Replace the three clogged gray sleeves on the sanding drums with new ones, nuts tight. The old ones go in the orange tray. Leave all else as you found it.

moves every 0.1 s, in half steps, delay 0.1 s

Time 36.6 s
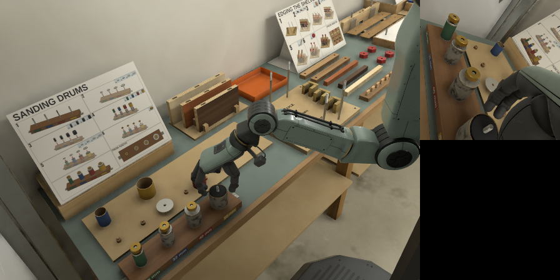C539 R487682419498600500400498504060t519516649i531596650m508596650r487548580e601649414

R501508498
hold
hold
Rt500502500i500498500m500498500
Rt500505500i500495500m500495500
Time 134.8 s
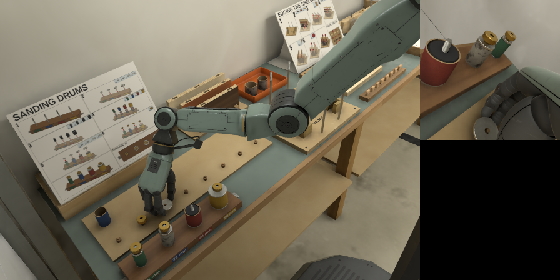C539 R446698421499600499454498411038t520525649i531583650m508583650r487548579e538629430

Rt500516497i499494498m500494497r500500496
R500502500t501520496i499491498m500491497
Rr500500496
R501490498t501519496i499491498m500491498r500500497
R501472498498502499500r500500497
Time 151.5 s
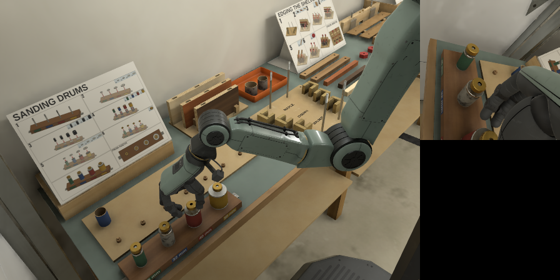C539 R465679399511599501401511492037t519522649i531578650m508579650r487551568e570646412

R465498504t503508499
R472498516t499509499
R483498526t496507499
R493500534t492506499
R508500534
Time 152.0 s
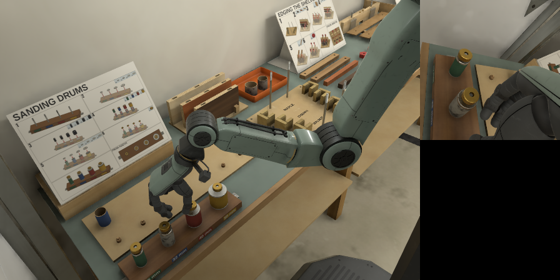C539 R458679401511599501401511493024t529535648i531578650m508579650r487551568e564644412

R521502528t489496501
R531504516t490491502
R537504501t492488502
R533502483t497486502
R522502471t501488502
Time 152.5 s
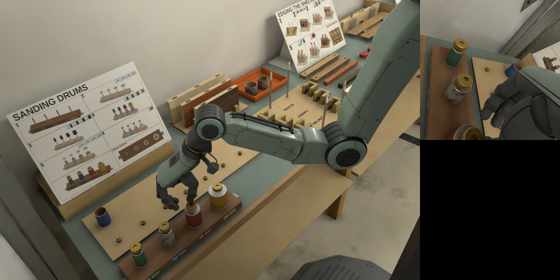C539 R464679406510599501401510493024t512536647i531578650m508579650r487551568e569645414

R507502466t506492502
R491502468t508498501
R479500474t509502500
R469498484t508507500
R466498500t505511499
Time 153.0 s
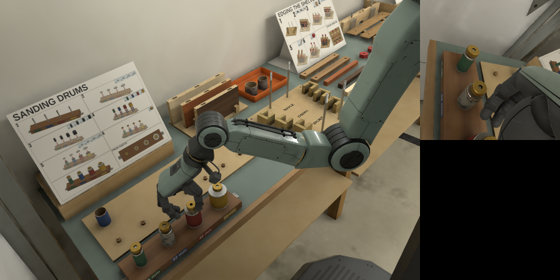C539 R464680399511599501401511493041t519518649i531578650m508579650r487551568e569646412

R470500516t501514498
R479498527t497515498
R491500535t492511498
R507500536t490507499
R522500528t489499500
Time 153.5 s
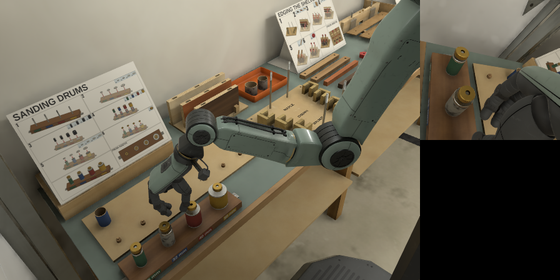C539 R458679403511599501401511493020t525540646i531578650m508579650r487551568e564644413

R531502514t491494501
R534504498t493490502
R528504484t498488503
R521504473t502487503
R507502466t506490502
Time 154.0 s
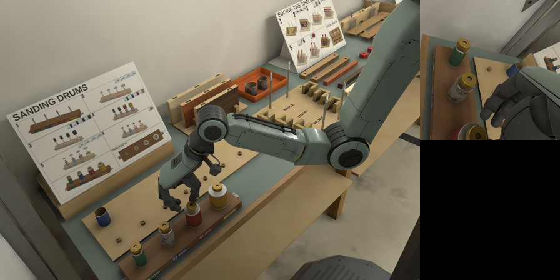C539 R465679405510599501401510493026t509534647i531578650m508579650r487551568e570646414

R493500464t510496501
R480500470t511502501
R469498484t510508500
R466498502t506511499
R470500516t502514498
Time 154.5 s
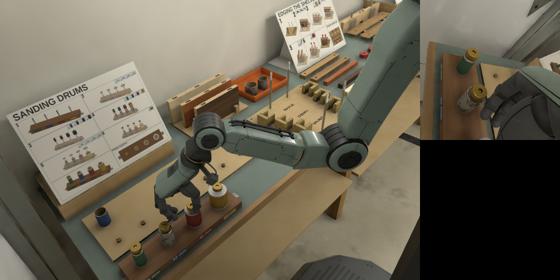C539 R462680398511599501401511492039t523521650i531578650m508579650r487551568e568645412

R479500527t497513498
R493498534t493510498
R507500536
R521502528t489499500
R531502514t490494501
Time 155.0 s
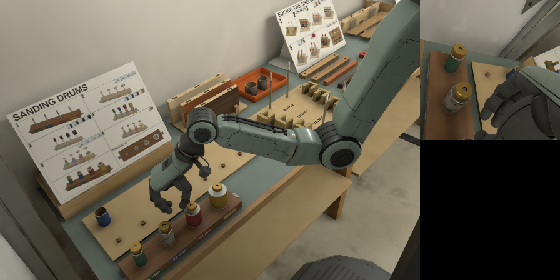C539 R459679405510599501401510493018t524542645i531578650m508579650r487551568e565644413

R536502499t492490502
R533502483t497487503
R527504475t501486503
R517504480t507489503
R506502489t509495502
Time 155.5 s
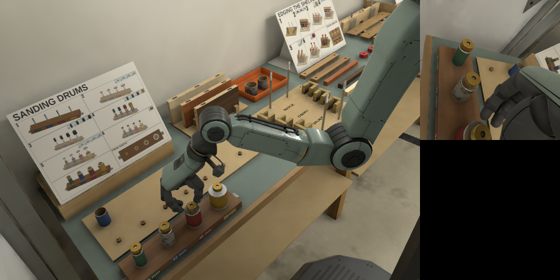C539 R467680403510599501401510492031t511528648i531578650m508579650r487551568e571646413

Rt507499501
Rt505501500
R498500499t503503500
R494500487t501504500
R485500476t500505499
